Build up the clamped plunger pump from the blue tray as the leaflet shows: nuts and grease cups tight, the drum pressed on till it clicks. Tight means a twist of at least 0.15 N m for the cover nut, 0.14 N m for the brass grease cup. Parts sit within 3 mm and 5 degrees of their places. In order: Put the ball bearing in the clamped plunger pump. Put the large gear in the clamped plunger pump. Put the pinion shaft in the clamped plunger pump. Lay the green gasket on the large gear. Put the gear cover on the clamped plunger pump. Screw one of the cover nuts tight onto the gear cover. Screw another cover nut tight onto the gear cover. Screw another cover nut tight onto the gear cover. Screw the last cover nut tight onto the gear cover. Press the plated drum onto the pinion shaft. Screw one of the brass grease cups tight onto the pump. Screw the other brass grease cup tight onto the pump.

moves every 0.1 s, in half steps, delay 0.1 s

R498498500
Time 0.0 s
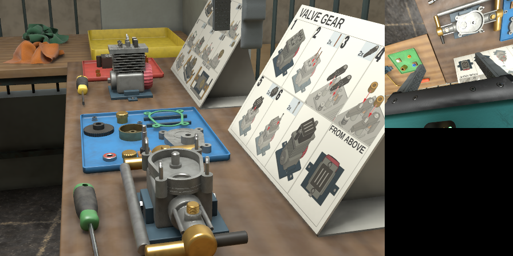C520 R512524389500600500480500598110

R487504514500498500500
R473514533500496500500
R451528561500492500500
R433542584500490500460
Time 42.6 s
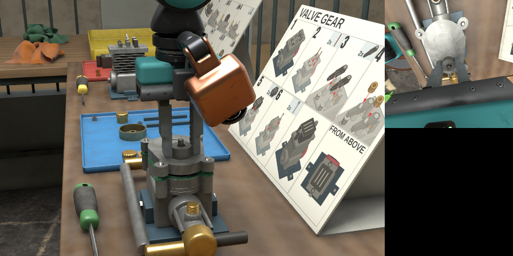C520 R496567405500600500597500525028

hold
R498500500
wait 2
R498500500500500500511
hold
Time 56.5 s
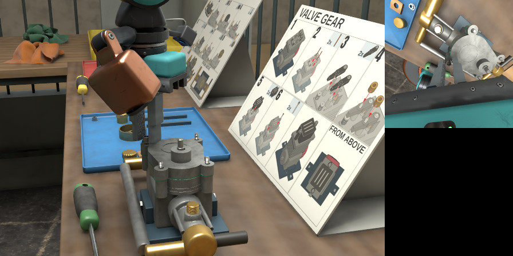C520 R483567419500600500591500459017

R498498500500354500500
R498498500500352500500
R498498500500352500500
R498498499500352500500
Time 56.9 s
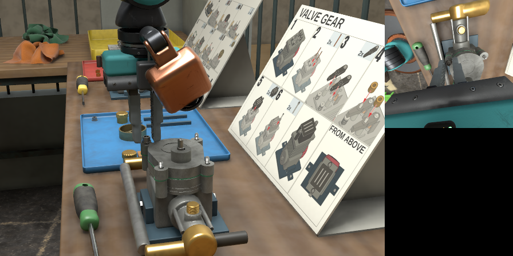C520 R483567419500600500592500538017

R498498499501354498500
R499498499501354499500
R499498498502354499500
R497498499500352500500
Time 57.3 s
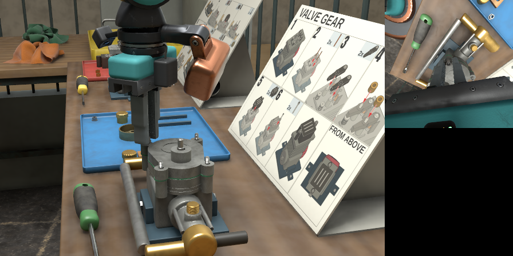C520 R483567419500600500534500594017

R498498500500352500500
R498498500500352500500
R498498499500354500500
R498498499500354500500
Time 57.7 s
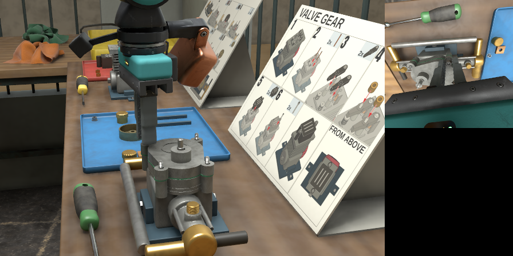C520 R483567419500600500453500588017

R498498499500354500500
R499498498501354502500
R499498498501354502500
R498498499501352502500
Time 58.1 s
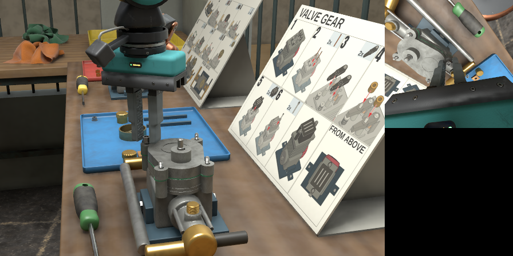C520 R483567419500600500403500525017

R498498500500352500500
R498498500500352500500
R498498499500354500500
R498498499500354500500
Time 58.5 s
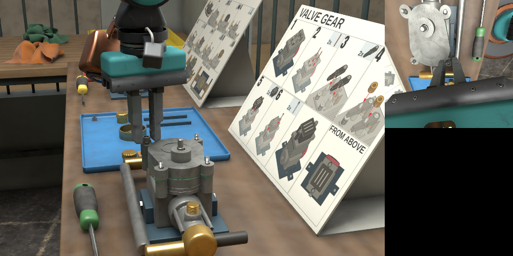C520 R483567419500600500416500445017

R499498499500364500500
R498498501500404500500
R498498501500448500483
hold
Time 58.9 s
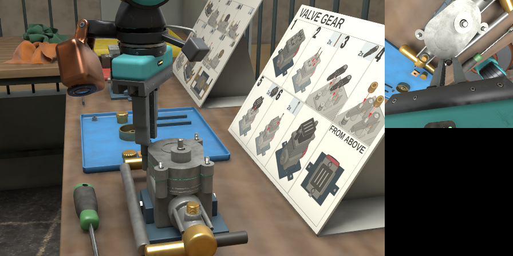C520 R483567419500600500477500403017

hold
hold
R498498500500510500500
R498498500500550500500
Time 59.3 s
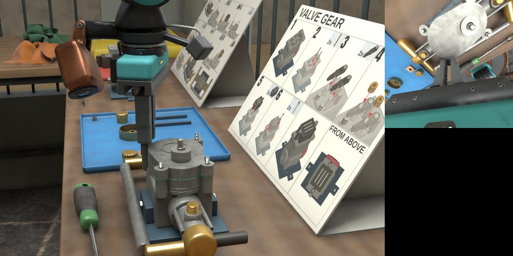C520 R483567419500600500485500401009

R498498500500596500500
R498498500500630500500
R497498499500642500500
R499498498500646500500
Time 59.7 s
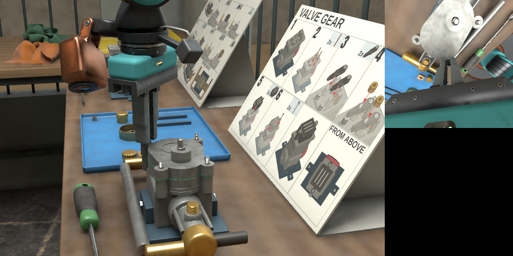C520 R483567419500600500446500416009

R499498499500646500500
R498498499500648500500
R498498499500646500500
R498498500500648500500
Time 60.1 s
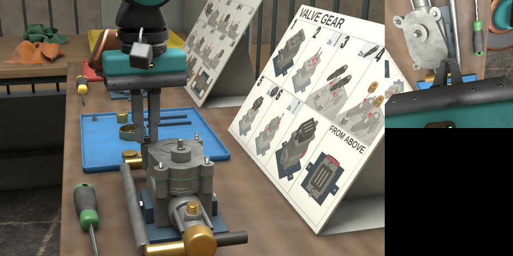C520 R483567419499600500402500482009

R498498500500646498500
R498498500500648498500
R497498499499646498500
R499498498500648500500
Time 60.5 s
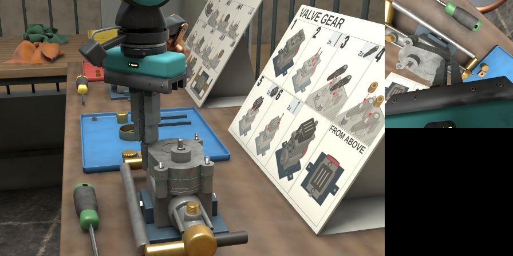C520 R483567419500600500420500561009

R498498499500646500500
R498498499500646500500
R498498499498646499500
R498498500498648500500
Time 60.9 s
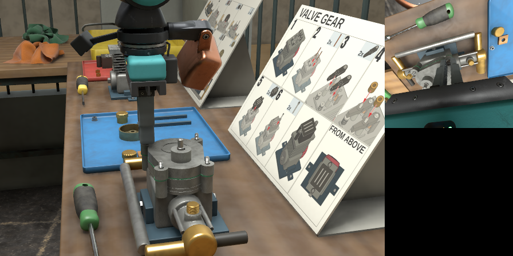C520 R483567419500600500491500600009

R498498500498648500500
R498498501500648500500
R497498499500646500500
R499498499500646500500
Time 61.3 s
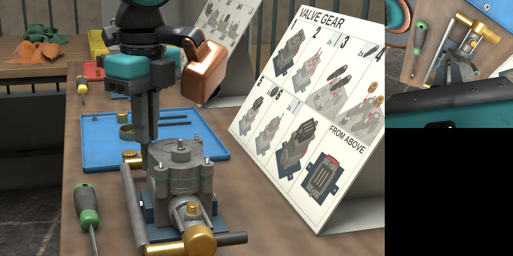C520 R483567419500600500568500574009

R498498499500646500500
R498498499500648500500
R498498500500648500500
R498498500500642502500
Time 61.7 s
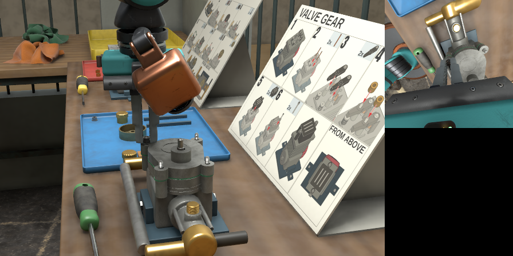C520 R483567419500600500600500500009

R498498500500604502500
R498498501501560502500
hold
R499498498500506500500
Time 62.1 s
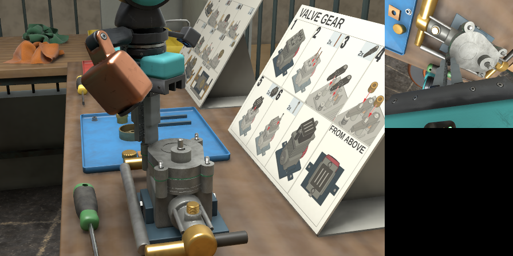C520 R483567419500600500580500439009

hold
hold
R499498498500500500510
R497498500500500500508
hold
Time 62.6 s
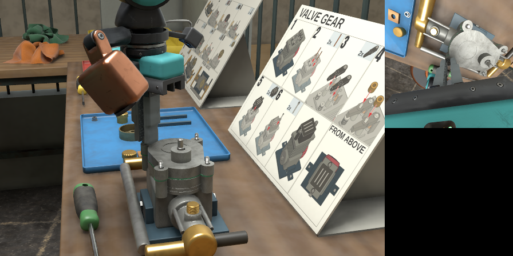C520 R483567419500600500578500437015

hold
R500498500500480500500
R500498500500436500500
R500498500500392500500
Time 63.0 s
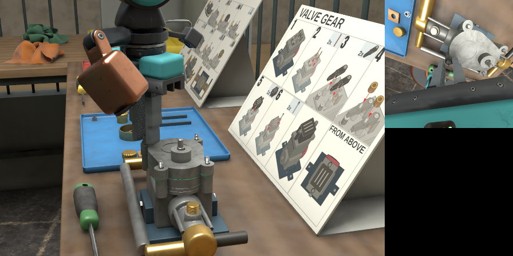C520 R483567419500600500579500439017

R497496499500364500500
R497496499500356500500
R498498498500354498500
R498498500500354498500
